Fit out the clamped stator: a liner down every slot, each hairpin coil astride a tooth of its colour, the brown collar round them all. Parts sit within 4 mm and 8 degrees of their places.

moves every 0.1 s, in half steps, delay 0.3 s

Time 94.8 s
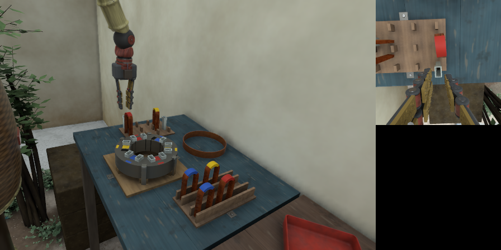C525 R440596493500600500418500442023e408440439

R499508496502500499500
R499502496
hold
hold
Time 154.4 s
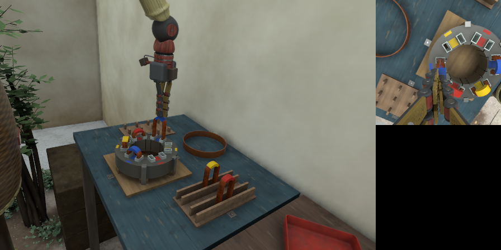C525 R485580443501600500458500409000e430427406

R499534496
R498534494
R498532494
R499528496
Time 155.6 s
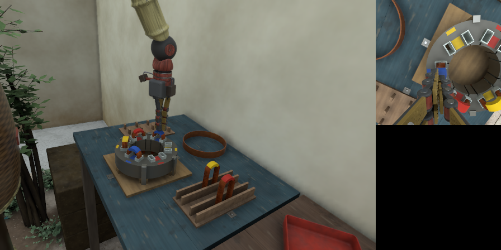C525 R485593444501600500458501409000e435437410

R501468496
R509450488501496497500
R517448475501490497500
R534468452500478500500
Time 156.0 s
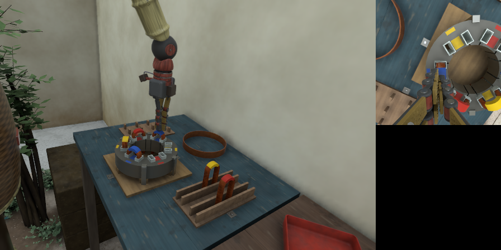C525 R485592444500600500458500409000e435437410

R555486434501470502525
R570498422501464502500
R575500420500462500500
R575498418499460498500
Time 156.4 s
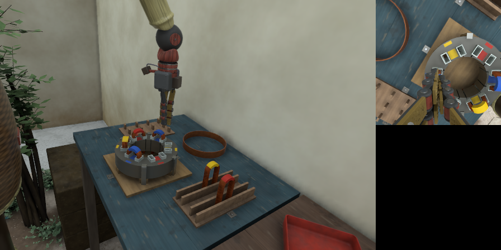C525 R491584437501600500468501405000e434431405

R570496417499460498500
R570494417497460499500
R570496417497460499500
R574496421499460498500
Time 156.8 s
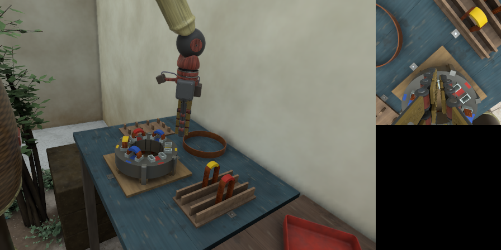C525 R507585420500600501496501400008e442434395

R572498421500460500500
R572496421499460498500
R569498420499462498500
R562504429499466498500
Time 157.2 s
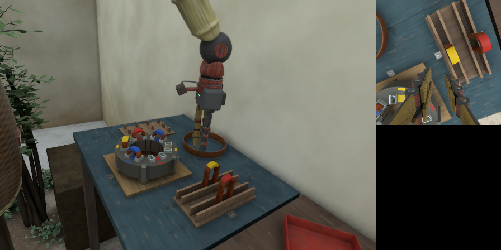C525 R523585403500600501525501403025e450439385

R551510441497470499500
R531514463497480499500
R515510482499490498500
R501504496
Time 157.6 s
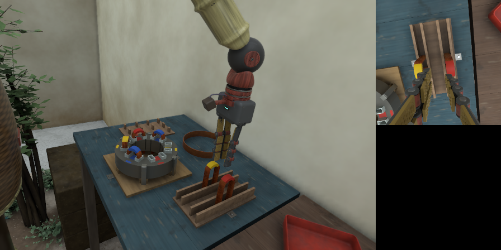C525 R538586387499600501550501413025e457446375

hold
hold
hold
hold
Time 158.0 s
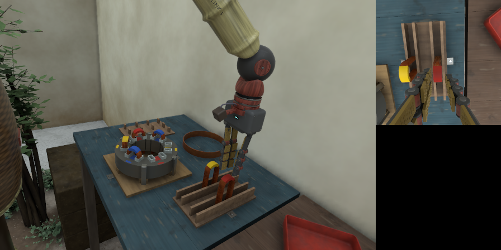C525 R542588383500600501556501417025e460451372

hold
hold
R496496501
hold
R496496501
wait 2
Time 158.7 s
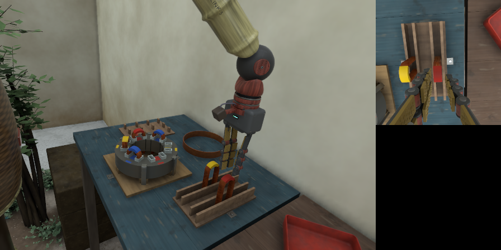C525 R541588383500600500556500417025e460451373

R496500501
R496510501
R496524501
R496540501
R496542501499500498483
R496528499
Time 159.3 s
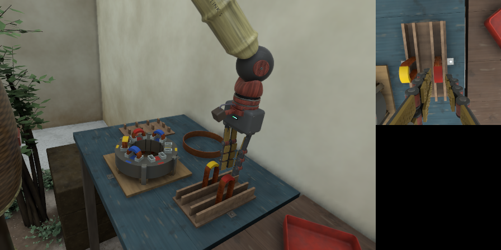C525 R541590383500600500556500417025e460452373

R496510499
hold
hold
hold
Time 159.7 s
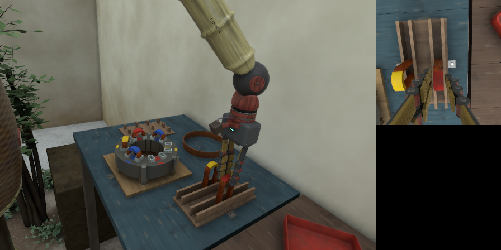C525 R541598383500600500556500417025e462458373

R498496501
hold
hold
R498496501500500500500
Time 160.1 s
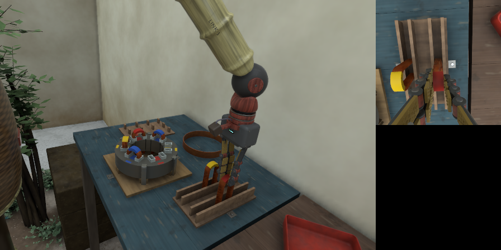C525 R541598383501600500556500417017e462458373

hold
hold
hold
R496490501
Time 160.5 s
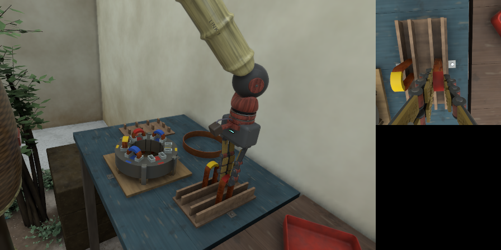C525 R541598383500600500556500417017e462459373

R496478501
R496448501
R496414501
R485392505
R469388513
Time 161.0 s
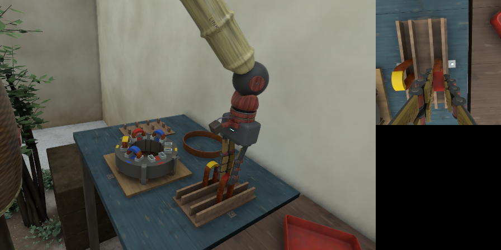C525 R541597383500600500556500417017e462457373

R447402525
R430420536
R414444544
R406466546
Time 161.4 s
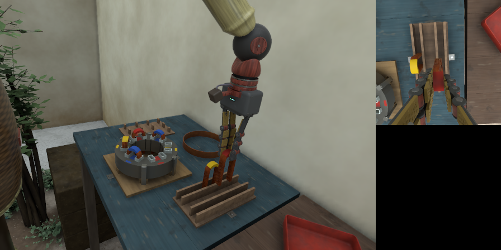C525 R537576385501600500556500417017e455442373

R399484549501498502500
R399492549
R399498549
R399504551
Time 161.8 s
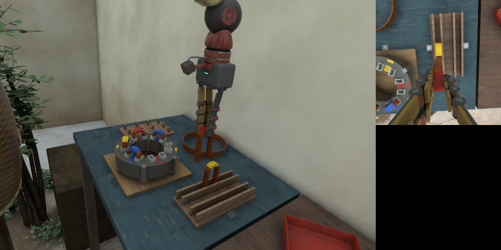C525 R519566394501600500556499417017e443426377

R404520547
R417538540
R438542529
R466530517
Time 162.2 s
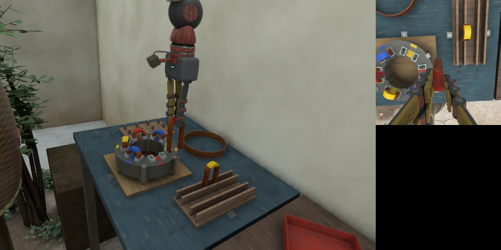C525 R498567405501600500557499418017e433418383

R483514506
hold
hold
hold
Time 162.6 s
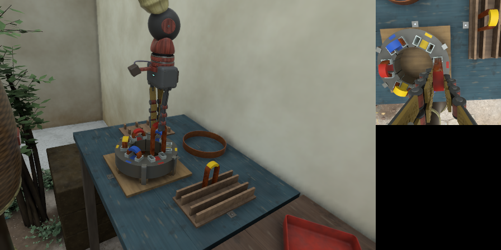C525 R487575411501600500557500418017e430419388

R497496499500498500500
hold
hold
R499498498
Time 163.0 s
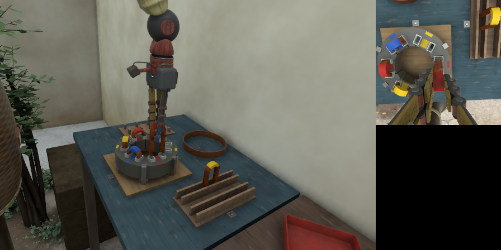C525 R487576410500600501557500418017e430419388

R499500498
R499502498
R499504498
R497508499
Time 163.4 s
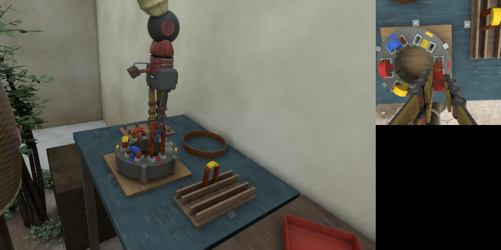C525 R487576410500600500557500418017e431420388

R497512499
R497514499
R497516499500500500510
R496510499500500500508
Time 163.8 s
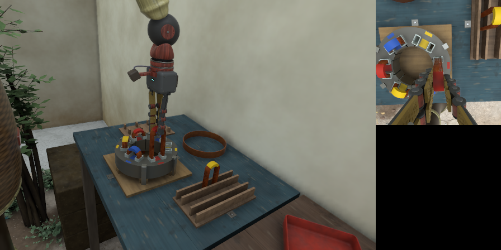C525 R487579410500600500557500418017e432421388

R496502499
R497498499
hold
hold
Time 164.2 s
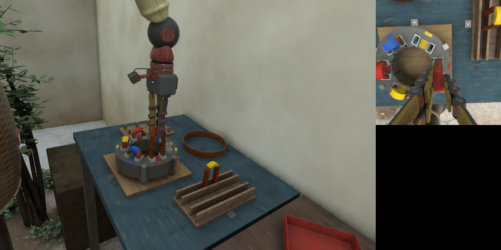C525 R487580410500600500557500418018e433423389

hold
hold
R497498499
hold
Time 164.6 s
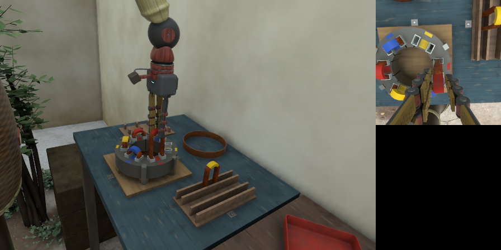C525 R487580410500600500557500418025e433422389

hold
hold
hold
hold
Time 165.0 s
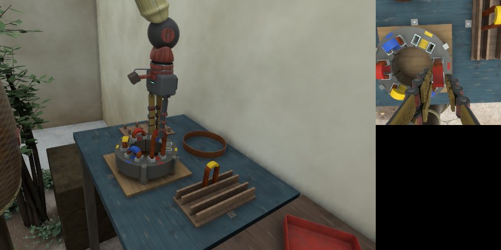C525 R487580410500600500557500418025e433423389

hold
R499496496
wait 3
R497486499
R497474499
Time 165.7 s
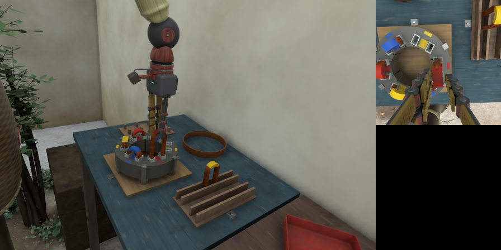C525 R487580410500600500557500418025e433422388

R497472499
R497480499500500500475
R499488503
R498494505
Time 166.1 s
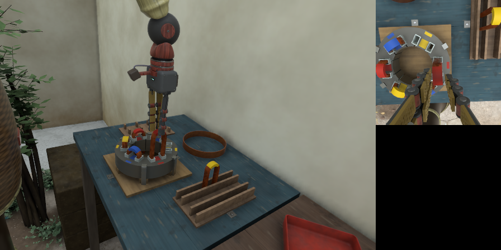C525 R487577410500600500557500418025e431421388

R494498506
R493496505
R494496502
hold
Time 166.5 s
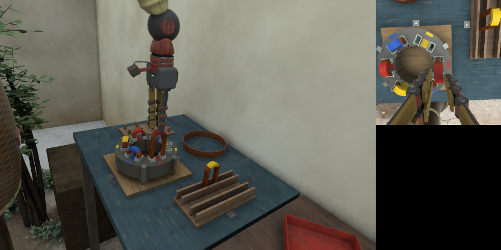C525 R487575411500600500557500418019e430419388

hold
hold
R497504499
R497510499
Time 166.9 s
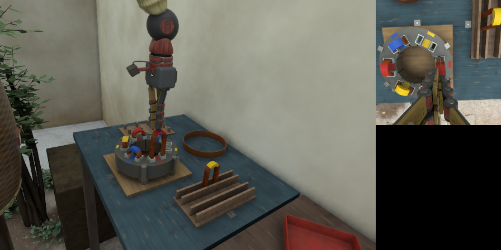C525 R486575411500600500557500418000e430419388

R497518497
R497524497
R492536494
R490542495
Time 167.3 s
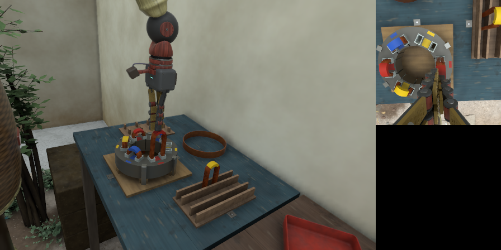C525 R486577411500600500557500418000e431420389

R492542496
R497540499
R497540499
R497540499
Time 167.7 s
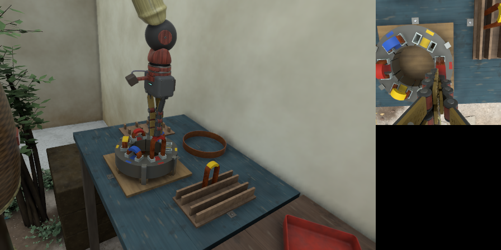C525 R486582411501600500557500418000e433423389

R497538499
R496538499
R497532499
R495526498
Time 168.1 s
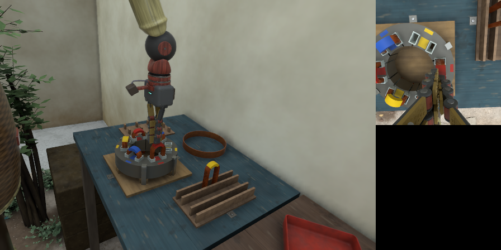C525 R486589411500600500557500418000e436428391

R495524498
R495524498
hold
hold
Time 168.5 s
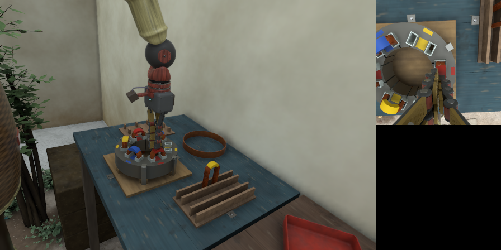C525 R486593411501600500557500418000e438432392

R495528498
R495530498
R495532498
R495534498
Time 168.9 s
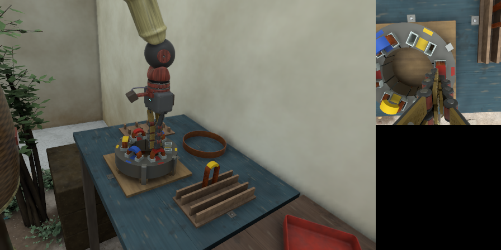C525 R486593411501600500557500418000e438432392

hold
hold
R495538498
R495540498
R495542498
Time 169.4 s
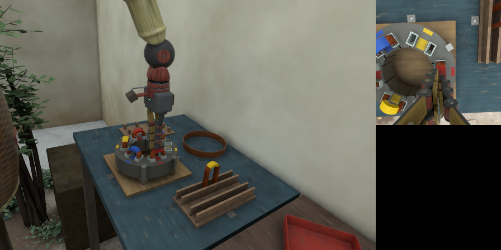C525 R486593411502600500557499418000e438432392

R495544498
hold
hold
R495546498
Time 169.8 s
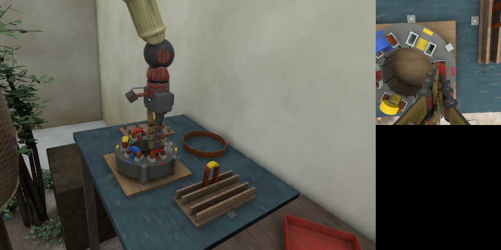C525 R486593411502600501557499418000e439433392

R495548498
R495550498
R495552498
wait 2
R497510499499500503500
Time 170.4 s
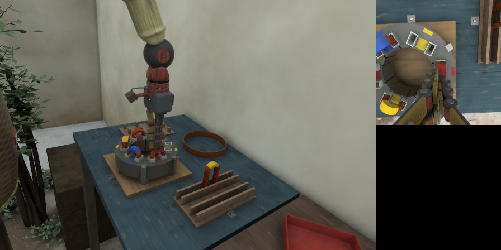C525 R486593411502600501557499418000e439433392

R499472498500500500500
R509452497
R521446488
R543464478
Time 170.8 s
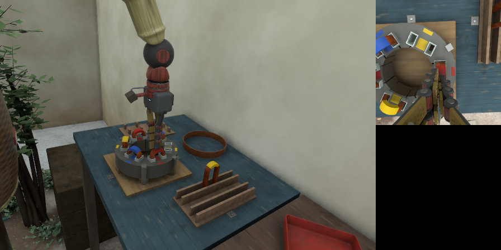C525 R486593411502600500557499418000e438432392

R575484473501500502525
R598498471
R609502472
R608500470
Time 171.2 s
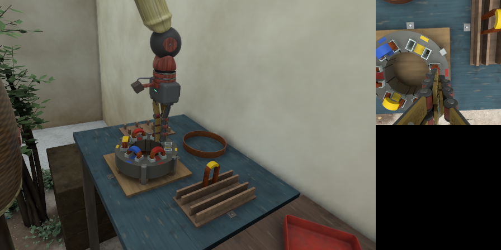C525 R490585410502600500557499418000e436427389

R600498471498500501500
R588502473
R573508478
R546512486
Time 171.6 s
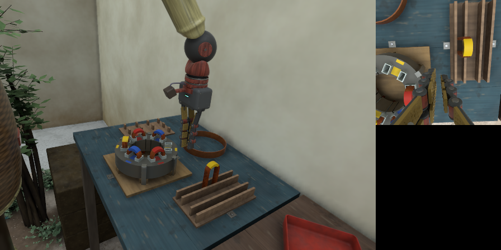C525 R514585404500600501557500418012e447436384

R523510494
R506506498
hold
hold
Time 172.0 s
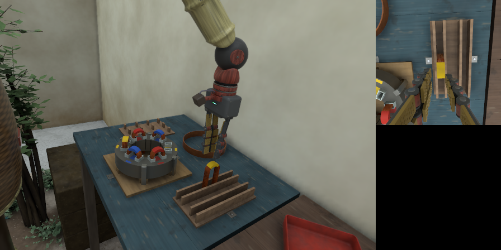C525 R531587399499600500557501418025e455445382

hold
hold
hold
R497496503
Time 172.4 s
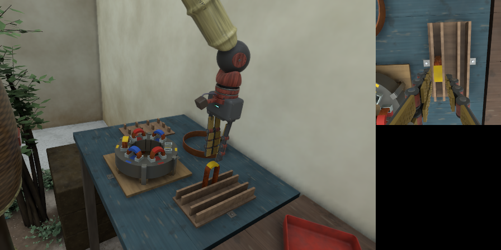C525 R532588398500600500557500418025e456447381

hold
R496496501
hold
hold
R497502499
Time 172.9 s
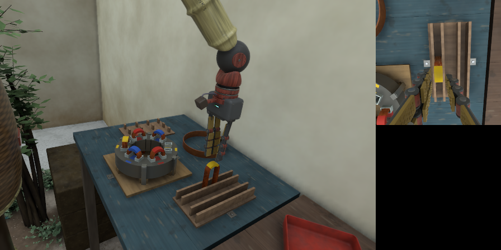C525 R532588399500600500557500418025e456447382

R497510499
R496526499
R496540499
R496540499500500500483
R496526501
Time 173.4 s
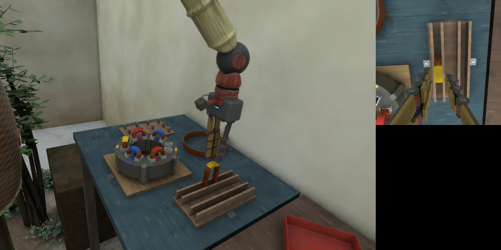C525 R532590399500600500557500418025e456448382

R498510501
hold
R496498499
hold
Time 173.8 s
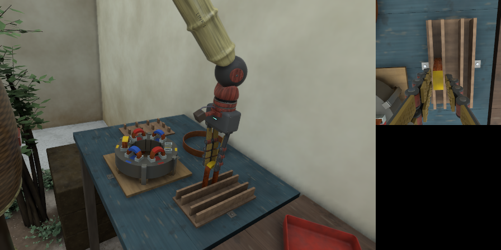C525 R532598399500600500557500418025e458454382

hold
R498490501
R498480501
R498452501
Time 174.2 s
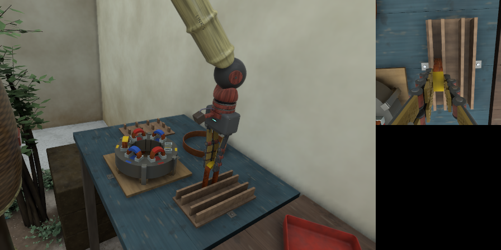C525 R532599399500600500557500418017e458454382

R494418502500498500500
R487400507500492500500
R478404514500486500500
R468430524500476500500
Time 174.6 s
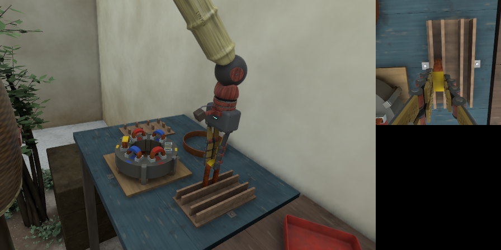C525 R532595399500600500557500418017e457451382

R460458531500468500500
R453482536499464503500
R451492537500462500500
R451494537500462500500
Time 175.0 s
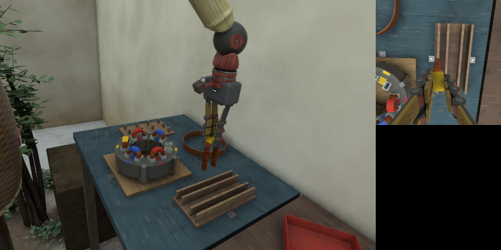C525 R528577401501600500566500425017e450437382

R451494535500464500500
R451492535500464500500
R451494535500462500500
R451494537501462502500
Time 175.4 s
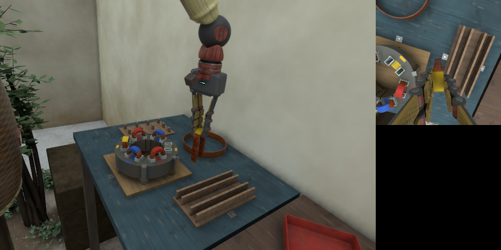C525 R518576409501600500584499445017e445432386

R451496537501462502500
R453496536500462500500
R453494534500464500500
R454494531500466500500
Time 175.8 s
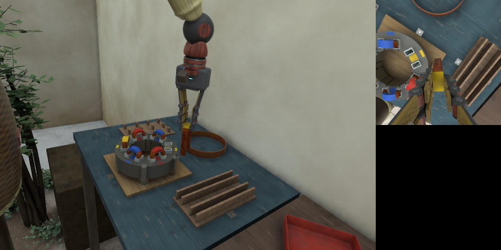C525 R508575416500600500596499470017e440428391

R461496527500470500500
R471498519500478500500
R484498510501488502500
R493498505501494502500
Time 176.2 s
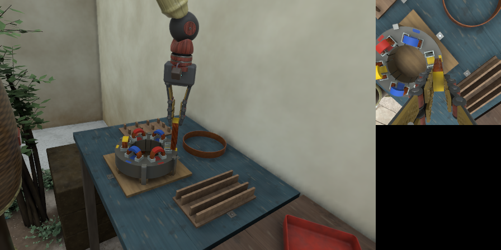C525 R499575424501600500600499497017e435426395

hold
hold
R497494497
hold
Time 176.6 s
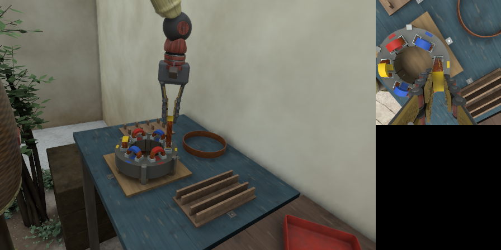C525 R495576427500600500600500508017e434425397

hold
R499500498
R499504498
R499504498
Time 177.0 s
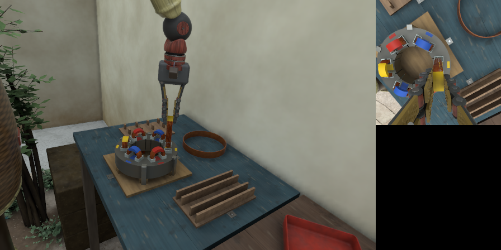C525 R494576427500600500600500509017e434425397

R499504498
R497508499
R497512499
R499512498
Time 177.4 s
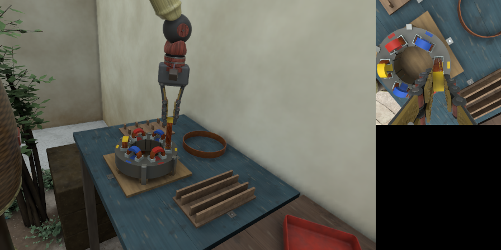C525 R495577427500600500600500509017e434426397

R497512499502500499510
R497504499500500500508
R497500497
hold
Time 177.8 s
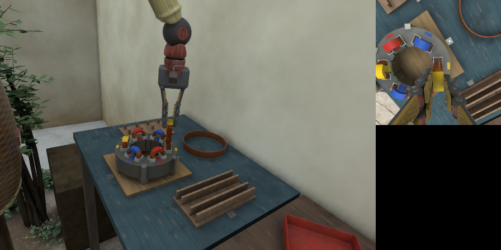C525 R495579427500600500600500508017e435428398

R497498497
hold
hold
hold
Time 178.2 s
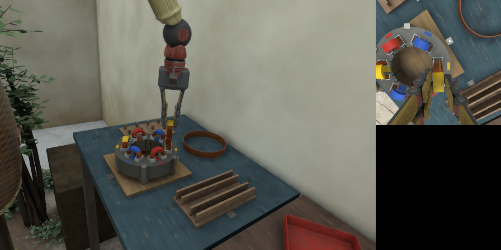C525 R495580427500600499600500508025e436428398

hold
hold
hold
hold
